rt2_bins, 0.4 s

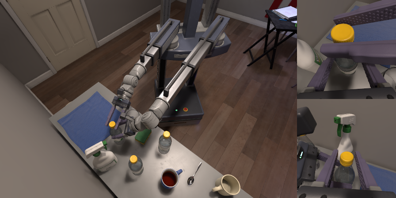R 698 -552 213, 84 -43 -33, -45 -89 0, 40. L 693 -549 136, -15 -75 -65, -98 19 0, 60. Camera 1026 -389 868, -58 3 -81, 8 100 -2

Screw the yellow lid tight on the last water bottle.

0 128 128 128 128 128 140 107 128 128 128 128 128 128 94
